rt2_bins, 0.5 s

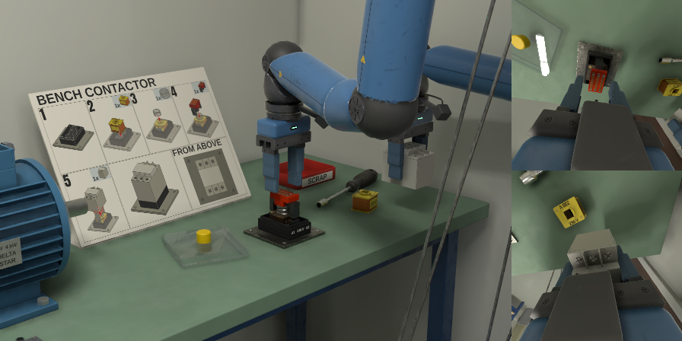R 324 -178 92, -1 1 -100, -6 -100 -1, 62. L 426 78 103, 0 0 -100, -6 -100 0, 50. Base. Camera -527 1154 559, 66 -69 -29, -73 -69 -1

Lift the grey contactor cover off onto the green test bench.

0 121 111 92 128 128 128 119 128 128 128 128 128 128 119 128 128 128
